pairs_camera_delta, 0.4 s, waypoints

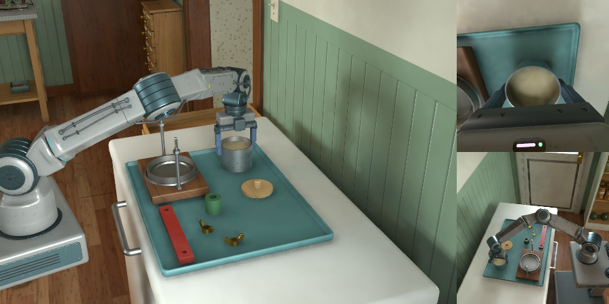R 23 -13 1704, 2 89 45, 95 -16 28, 100. Camera 826, -2 -89 -45

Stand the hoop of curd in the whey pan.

position x=-4 y=-19 z=-12 grip=-10
